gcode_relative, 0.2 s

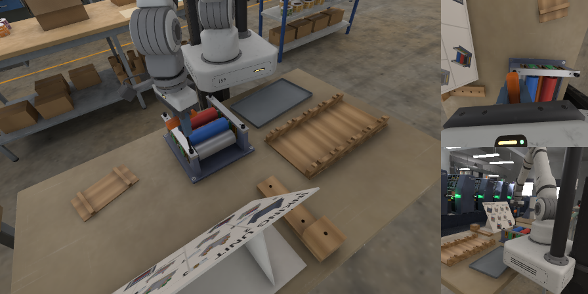R 474 -247 195, -1 0 -100, -95 -32 1, 17. Base. Camera 893 -272 552, -66 17 -73, 35 93 -9

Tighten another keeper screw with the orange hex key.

G91 G1 X-0.1 Y-0.2 Z-0.3 A0.1 B0.0 C-23.8 S0.0
